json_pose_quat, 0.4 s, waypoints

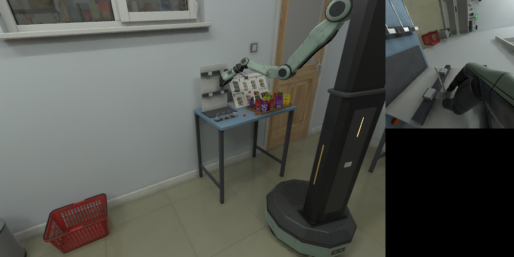R 722 408 235, 69 16 -71, -23 97 0, 7, tips 19 38 148, 21 73 150, 8 54 76, -14 51 68. Base. Camera -875 985 622, 89 -16 -43, -21 -98 -8
{"arm": {"position": [0.722, 0.408, 0.235], "rotation": [0.379, -0.108, 0.918, 0.043], "gripper": 0.007, "thumb": [0.019, 0.038, 0.148], "index": [0.021, 0.073, 0.150], "middle": [0.008, 0.054, 0.076], "ring": [-0.014, 0.051, 0.068]}, "base": [0.000, 0.000, 0.000]}

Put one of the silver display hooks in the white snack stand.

{"arm": {"position": [0.724, 0.407, 0.233], "gripper": 0.000, "thumb": [0.020, 0.051, 0.145], "index": [0.023, 0.060, 0.146], "ring": [-0.014, 0.051, 0.069]}}
